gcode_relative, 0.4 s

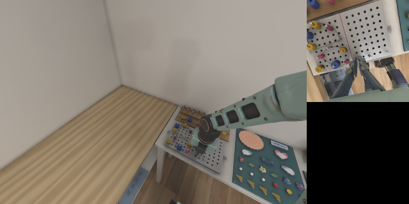R 343 176 46, 10 1 -99, 11 -99 0, 6. Base. Camera -13 185 647, 60 45 -66, 60 -80 0

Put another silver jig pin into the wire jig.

G91 G1 X0.0 Y0.0 Z0.0 A0.0 B0.0 C0.0 S18.8
